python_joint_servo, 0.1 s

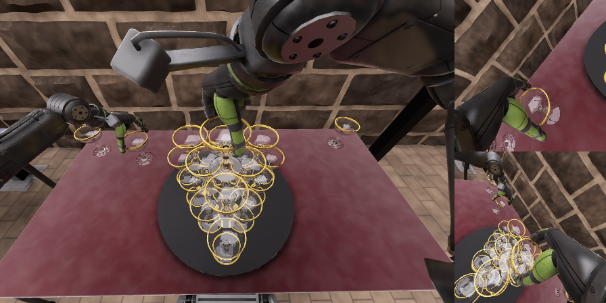R joints 112 21 -66 122 87 -100 75, 334 4 340, 4 -6 -100, 90 44 1, 81, tips 16 -1 125, 24 96 126, 7 95 126, -10 43 56, -22 42 51. L joints 62 61 -59 89 74 -59 5, 565 341 96, 0 0 -100, -94 33 0, 96, tips 15 13 123, 24 -104 125, 6 -106 126, -10 -40 66, -21 -39 59. Torso joints 298. Base. Head 0 48. Camera 101 2 546, 67 0 -74, 0 -100 0
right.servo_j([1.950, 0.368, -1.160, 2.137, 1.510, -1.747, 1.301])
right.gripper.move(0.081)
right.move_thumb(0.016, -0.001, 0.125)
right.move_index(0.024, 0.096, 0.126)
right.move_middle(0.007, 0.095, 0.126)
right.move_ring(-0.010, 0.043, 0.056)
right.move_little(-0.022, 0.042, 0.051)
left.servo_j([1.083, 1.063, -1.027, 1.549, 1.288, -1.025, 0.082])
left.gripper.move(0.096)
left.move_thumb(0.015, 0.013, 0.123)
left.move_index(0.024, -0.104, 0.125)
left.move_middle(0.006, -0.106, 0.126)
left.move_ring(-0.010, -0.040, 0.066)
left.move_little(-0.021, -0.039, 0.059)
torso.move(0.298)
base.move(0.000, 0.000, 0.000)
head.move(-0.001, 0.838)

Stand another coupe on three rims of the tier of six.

right.servo_j([1.945, 0.368, -1.164, 2.142, 1.505, -1.745, 1.304])
right.gripper.move(0.066)
right.move_thumb(0.015, 0.011, 0.126)
right.move_index(0.023, 0.088, 0.127)
right.move_middle(0.006, 0.091, 0.125)
right.move_ring(-0.010, 0.043, 0.055)
left.servo_j([1.076, 1.062, -1.028, 1.551, 1.283, -1.016, 0.085])
left.move_index(0.024, -0.106, 0.124)
head.move(-0.001, 0.841)
